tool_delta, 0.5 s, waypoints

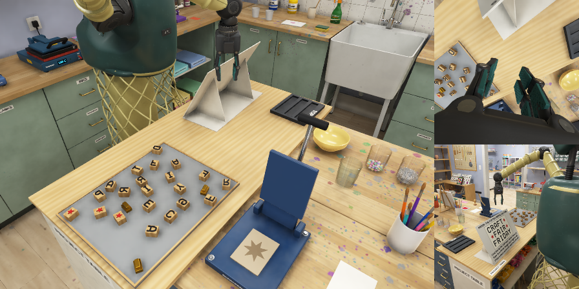R 34 472 1011, -1 100 0, 100 0 6, 46. Base. Camera 770, 0 62 79, 100 0 0

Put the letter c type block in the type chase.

R368458559500500576500 B500500500
